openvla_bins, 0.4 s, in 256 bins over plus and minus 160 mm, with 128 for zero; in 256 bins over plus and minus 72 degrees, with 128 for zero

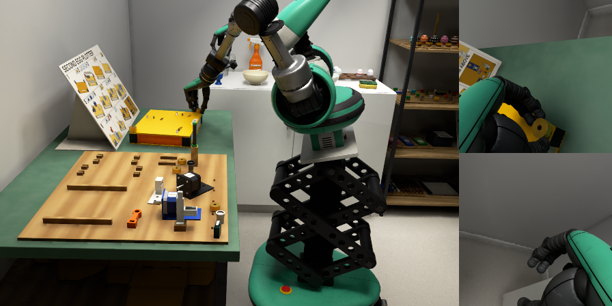R -34 -449 1947, -3 92 38, -92 -17 35, 40, tips 15 19 125, 23 74 126, 6 74 125, -10 40 66, -22 39 60. L -113 -164 1617, -3 93 38, 74 28 -62, 21, tips 14 -29 124, 23 -64 124, 6 -65 125, -10 -43 56, -22 -42 51. Base. Camera 1378, 3 -92 -38

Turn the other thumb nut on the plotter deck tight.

128 128 128 128 128 128 106 128 128 128 128 128 128 128 128 128 128 128 128 128 128 128 127 129 127 131 53 98 53 128 128 128 128 128 128 128 128 128 128 128 128 128 128 128 128 128 128
